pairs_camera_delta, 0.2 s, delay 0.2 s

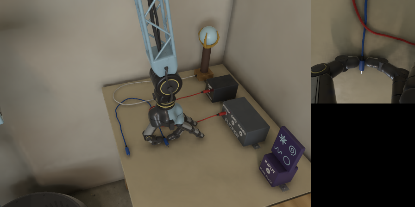R 36 131 981, 3 74 68, 95 -23 21, 12, tips 0 -20 157, 30 125 157, 0 16 160, -30 124 157. Base. Camera 757, -1 -74 -67

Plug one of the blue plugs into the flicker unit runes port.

position x=+2 y=+1 z=-4 grip=-6 thumb thumb_x=+0 thumb_y=+0 thumb_z=+0 index index_x=+0 index_y=+0 index_z=+0 middle middle_x=+0 middle_y=-2 middle_z=+1 ring ring_x=+0 ring_y=+0 ring_z=+0 | base forward=+0 left=+0 turn_left=+0.0
